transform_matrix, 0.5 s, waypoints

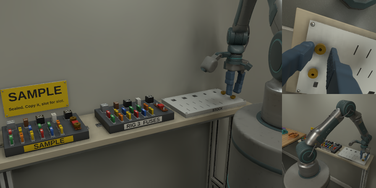R 479 -334 33, 1 6 -100, 19 98 6, 30. Base. Camera -322 745 489, 76 -56 -34, -59 -80 -2
matrix: -0.983 0.185 0.005 0.479 0.185 0.981 0.057 -0.334 0.005 0.057 -0.998 0.033; gripper: 0.030
base: 0.000 0.000 0.000

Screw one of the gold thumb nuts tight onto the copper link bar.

matrix: -0.983 0.185 0.005 0.476 0.185 0.981 0.056 -0.340 0.005 0.056 -0.998 0.012
